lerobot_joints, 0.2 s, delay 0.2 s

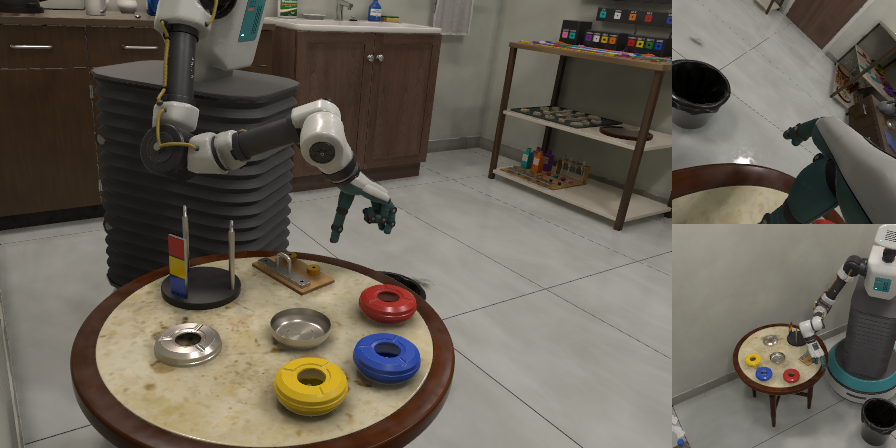R joints 19 26 112 53 -84 -38, 491 -249 593, 1 2 -100, 61 79 2, 96, tips 15 -12 123, 23 106 124, 6 106 125, -10 40 66, -21 39 59. Torso joints 138. Base. Camera 769 -1250 1030, -29 88 -38, 94 34 6
{"j1.pos": 19.4, "j2.pos": 25.9, "j3.pos": 112.2, "j4.pos": 52.7, "j5.pos": -84.0, "j6.pos": -37.9, "grip.pos": 100, "thumb_x.pos": 14.8, "thumb_y.pos": -11.9, "thumb_z.pos": 123.0, "index_x.pos": 23.4, "index_y.pos": 106.0, "index_z.pos": 124.2, "middle_x.pos": 6.0, "middle_y.pos": 105.7, "middle_z.pos": 124.8, "ring_x.pos": -9.9, "ring_y.pos": 39.9, "ring_z.pos": 66.1, "little_x.pos": -21.4, "little_y.pos": 39.1, "little_z.pos": 59.3, "t1.pos": 137.6, "forward.pos": 0.0, "left.pos": 0.0, "turn_left.pos": 0.0}

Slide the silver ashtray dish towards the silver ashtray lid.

{"j1.pos": 17.6, "j2.pos": 36.6, "j3.pos": 107.8, "j4.pos": 62.9, "j5.pos": -77.0, "j6.pos": -40.5, "grip.pos": 100, "thumb_x.pos": 14.9, "thumb_y.pos": -12.0, "thumb_z.pos": 122.9, "index_x.pos": 23.4, "index_y.pos": 106.0, "index_z.pos": 124.4, "middle_x.pos": 6.1, "middle_y.pos": 105.9, "middle_z.pos": 124.8, "ring_x.pos": -9.9, "ring_y.pos": 39.9, "ring_z.pos": 66.2, "little_x.pos": -21.0, "little_y.pos": 39.1, "little_z.pos": 58.7, "t1.pos": 137.7, "forward.pos": 0.0, "left.pos": 0.0, "turn_left.pos": 0.0}
